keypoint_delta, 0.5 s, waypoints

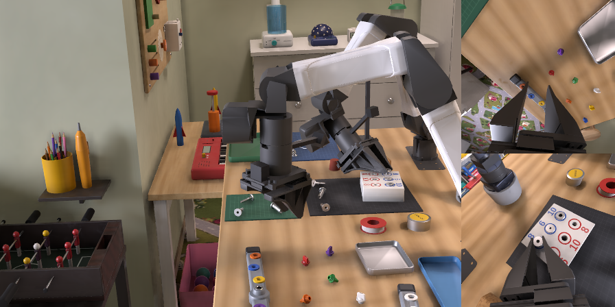R 348 529 1411, 47 65 -60, -78 -1 -63, 17. L 92 476 1077, -3 100 2, 64 4 -77, 36. Camera 580, -2 32 95, 100 5 0

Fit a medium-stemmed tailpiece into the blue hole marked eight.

R500501500508500507491499493 L500500500498500504503500497
